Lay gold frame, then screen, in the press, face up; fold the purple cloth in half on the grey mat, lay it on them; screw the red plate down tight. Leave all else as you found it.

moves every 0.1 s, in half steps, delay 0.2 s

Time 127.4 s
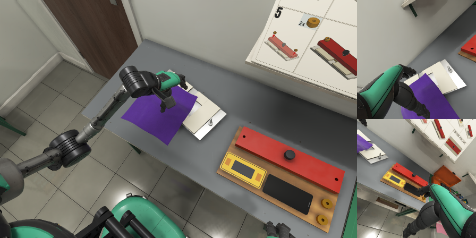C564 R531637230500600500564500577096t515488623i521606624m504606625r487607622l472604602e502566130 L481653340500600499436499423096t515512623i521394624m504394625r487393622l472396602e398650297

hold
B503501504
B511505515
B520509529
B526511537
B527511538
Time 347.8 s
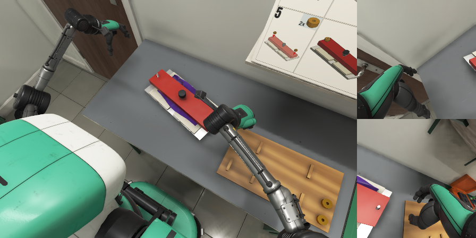C564 R534668318500600500582500557041t515519624i524576625m506575625r490541566l479539559e551628226 L419660418500600500448500415096t516512623i524394624m506394626r490460566l479461560e352647342

R568500413500508500500
R569498414498508501500
R569498414498508501500
R568500413500508500500
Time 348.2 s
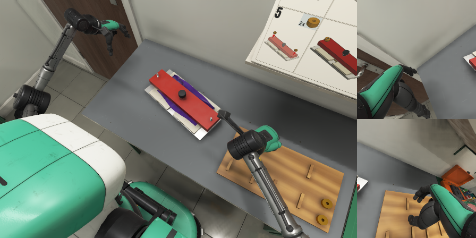C564 R549668299500600501586500552043t515518625i524575625m506576625r490541566l479539559e549627203 L419661418500600500448500415096t516512623i524394624m506394626r490460566l479461560e352647342

R568500413500508500500
R568500413500508500500e454494425
R571500413500508500500e453498435
R569500414500508500500e453496444 L500500500
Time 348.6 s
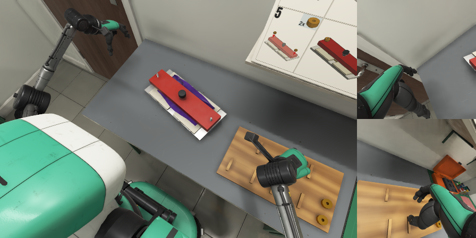C564 R564668281500600500588500547043t515518625i524575625m506576625r490541566l479539559e540625183 L419661418500600500448500415096t516512623i524394624m506394626r490460566l479461560e352647342

R564504418499508498500e458496455
R556510427499506498500
R549518439500504500500
R543526448
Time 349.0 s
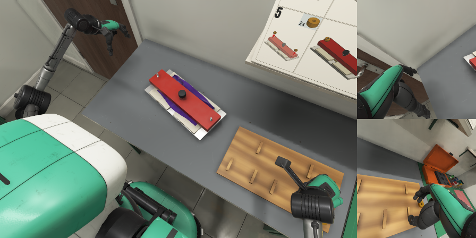C564 R579669262500600500591500542043t515518625i524575625m506576625r490541566l479539559e531624170 L419661418500600500448500415096t516512623i524394624m506394626r490460566l479461560e352648342

R537534453
R534540456
R530538460
R525530468
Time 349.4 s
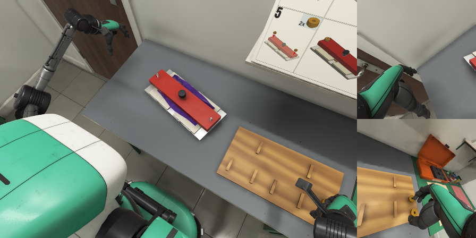C564 R588674251499600500592500540043t515518625i524575625m506576625r490541566l479539559e525623165 L419661418500600500448500415096t516512623i524394624m506394626r490460566l479461560e352648342

R516520481
R506508491
hold
hold
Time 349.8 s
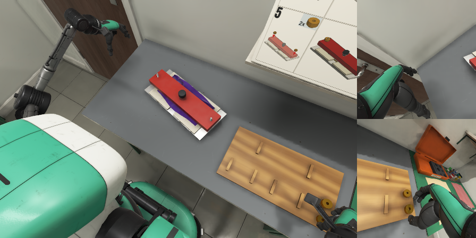C564 R594681244500600500592500540043t515518625i524575625m506576625r490541566l479539559e523622164 L419661418500600500448500415096t516512623i524394624m506394626r490460566l479461560e352648342

R497516502e504508502
R498534504
R498540504
R498536501
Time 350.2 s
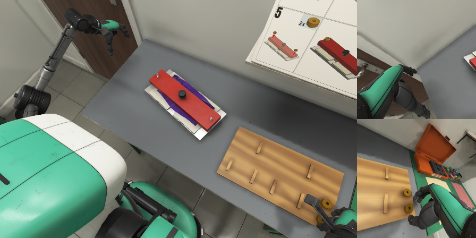C564 R593682244500600500592500540043t515518625i524575625m506576625r490541566l479539559e523623164 L419661418500600500448500415096t516512623i524394624m506394626r490460566l479461560e352647342

R498520501
hold
R499500498
hold
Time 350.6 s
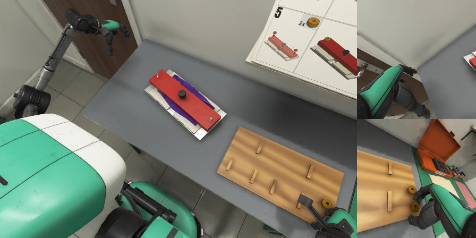C564 R593689244500600500592500540043t515518625i524575625m506576625r490541566l479539559e525623164 L419661418500600500448500415096t516512623i524394624m506394626r490460566l479461560e352647342

hold
hold
Rt500506500i500495500m500495500
hold
Rt500505500i500495500m500495500
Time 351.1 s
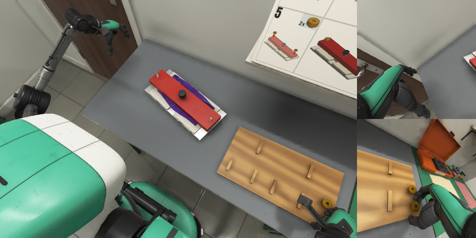C564 R593690244500600500592500540042t515518625i524575625m506575625r490541566l479539559e525623164 L419661418500600500448500415096t516512623i524394624m506394626r490460566l479461560e352647342

Rt500505500i500495500m500495500
Rt500504500i500495500m500496500
Rt500505500i500495500m500495500
Rt500505500i500495500m500495500
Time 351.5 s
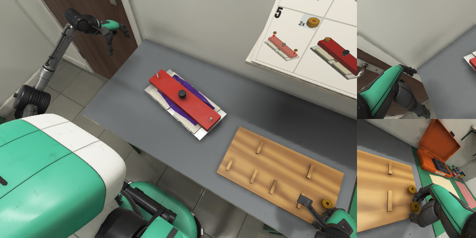C564 R593689244500600500592500540030t515524625i524569625m506569625r490541566l479539559e525623164 L419661418500600500448500415096t516512623i524394624m506394626r490460566l479461560e352647342

Rt500500499i500500499m500495500
Rt500505498i499498499m500499499r500500499
Rt501510498i499496499m500498499r500500497l500500498
Rt501511498i499494499m500497498
Rt500508498i500495499r500500497l500500497
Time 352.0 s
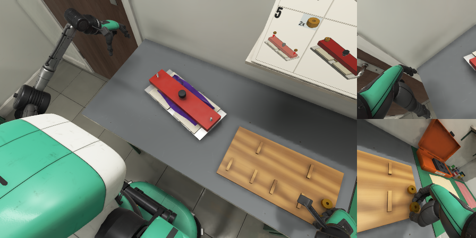C564 R593689244500600500592500540024t515527624i524566625m506565626r490541566l479539559e525623164 L419661418500600500448500415096t516512623i524394624m506394626r490460566l479461560e352647342

Rr500500497
Rr500500497l501501498
Rt501508498i499495499r500500497l501501498
Rt501509498r500500497l500501498
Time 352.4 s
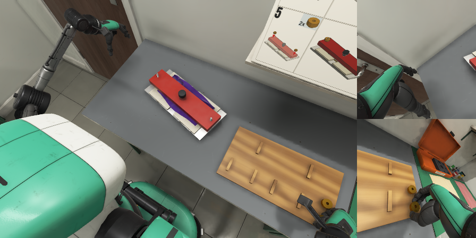C564 R593690244500600500592500540023t515528624i524566625m506565625r490541563l479540556e525623164 L419661418500600500448500415096t516512623i524394624m506394626r490460566l479461560e352647342

Rl500500498
R498488504r500501497l500500498 L500498500t499490501i500505501m500505499
R493468507500498500500l500501498 L500494500t499485501i500511501m500511499
R479452523500494500500m500496499 Lt500486501i500512501m500512500
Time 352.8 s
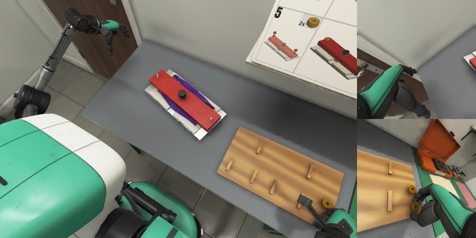C564 R593690244500600500592500540023t515528624i524566626m506565625r490540559l479541553e525623164 L419661418500600500448500415096t516512623i524394624m506394626r490460566l479461560e352647342

R459446544500488500500t502509498i499494498r500501499l500501499 Lt500488500i500511500m500513500
R445444560500484500500t502510498m500495498e510506508 Lt500487500i500511500m500513501
R438444567500482500500t502511497r499501499e515508512 Lt500486500i500510500m500512500
R437446570500480500500t501511497r499501499e523504521 Lt500489500i500511500m500512500
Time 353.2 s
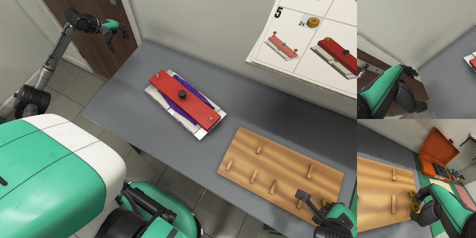C564 R589681249500600500590500544022t515528624i524566626m506566625r490542557l478542551e524623164 L419660418500600500448500415072t515495625i524408626m506408625r490460566l479461560e352647342

R434456572500478500500e528504525 Lt500497500i500511500m500510500
R431468574500478500500e532508529 Lt500498500i500505500m500505500
R427482576500476500500 Lt500501500m500501500
R428494578501476502500 Lt500494499i500503499m500503499r500500499l500500499
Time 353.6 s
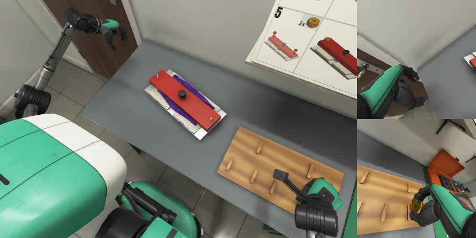C564 R577671262501600500584500555022t516528624i524566625m507565625r490543556l478542551e529624168 L419660418500600500448500415045t515482625i524421626m506422625r490460566l479461560e352647342

R426500579501476502500 Lt500499500i500502500m500502500r500500499l501500500
R426498579500474500500 Lt500495499i500504499m500503499l500500499
R428498578500474500500 Lt500501500i500501500m501500500r500500501l500500501
R426500579501476502500
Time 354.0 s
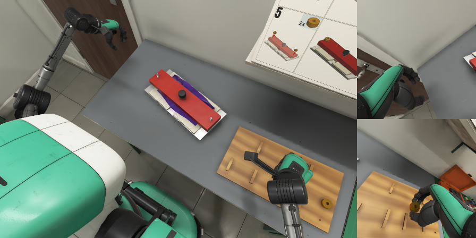C564 R559668281500600500571500570022t516528624i524566625m507565625r490543556l478542551e537625178 L419660418500600500448500415037t515479624i524426625m506427625r490460566l479461559e352647342

R426500579501476502500 Li500499501m500499501
R426498579500474500500 Li500499500
R426498579500474500500
R428500578500476500500e523504590 Ll500500499
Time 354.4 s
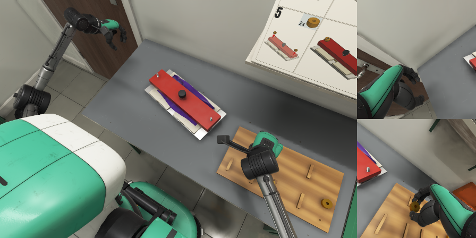C564 R544668297500600500557500582022t516528624i524566625m507565625r490543556l478542551e546626193 L419660418500600500448500415037t515479624i524427625m507427625r490460567l479461560e352647342

R428500578503476501500e515502592
R426498579503476501500e510502592
R426500579500474500500
R428496580500474500500
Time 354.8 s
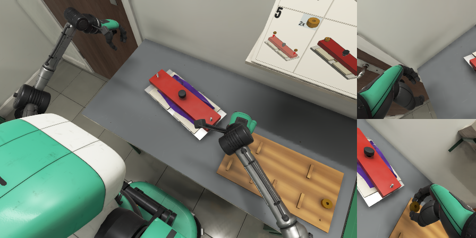C564 R528668314500600500541500591022t516528624i524566625m507565625r490543556l478542551e551628213 L419660418500600500448500415038t515479624i524427625m506427626r490460567l478461560e352647342

R426498579503476501500
R427500576503476501500 L499498498
R427500576503474501500e475500589
R426498579503476501500e470496587
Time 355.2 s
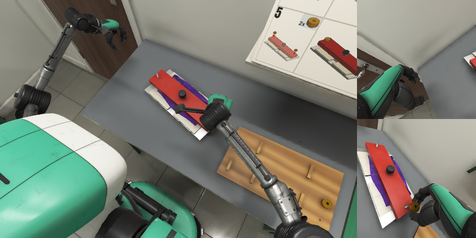C564 R512668332500600499523500597022t516528624i524566625m507565625r490543556l478542551e550629234 L419660418500600500448500415038t515480624i524427625m506427626r490460567l478461559e352647342

R428498580502476499500e464498586
R429500579500476500500e458502585
R429498579501476502500e453502579
R428498578503474501500e446502576
